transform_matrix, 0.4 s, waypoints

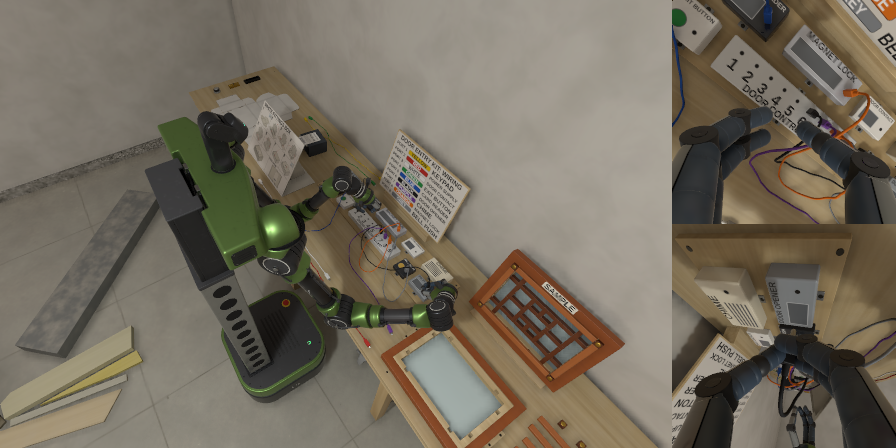R 560 -429 123, 25 64 -73, -96 5 -29, 0, tips 0 -7 145, 12 1 143, -12 15 147. L 543 -30 180, 30 8 -95, 57 -81 11, 22, tips 0 20 146, 12 -19 147, -12 -19 147. Base. Camera -102 -810 1360, 33 52 -79, 85 -53 0
right matrix: 0.149 -0.957 0.248 0.560 -0.766 0.047 0.641 -0.429 -0.625 -0.286 -0.726 0.123; gripper: 0.000; thumb: 0.000 -0.007 0.145; index: 0.012 0.001 0.143; middle: -0.012 0.015 0.147
left matrix: 0.762 0.575 0.299 0.543 0.579 -0.811 0.083 -0.030 0.290 0.110 -0.951 0.180; gripper: 0.022; thumb: 0.000 0.020 0.146; index: 0.012 -0.019 0.147; middle: -0.012 -0.019 0.147
base: 0.000 0.000 0.000

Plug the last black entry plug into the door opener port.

right matrix: 0.126 -0.967 0.222 0.564 -0.738 0.058 0.672 -0.432 -0.663 -0.249 -0.706 0.089; thumb: 0.000 0.000 0.142; index: 0.012 -0.001 0.143; middle: -0.012 0.000 0.141
left matrix: 0.762 0.575 0.298 0.543 0.579 -0.811 0.083 -0.030 0.289 0.110 -0.951 0.180; middle: -0.012 -0.019 0.146
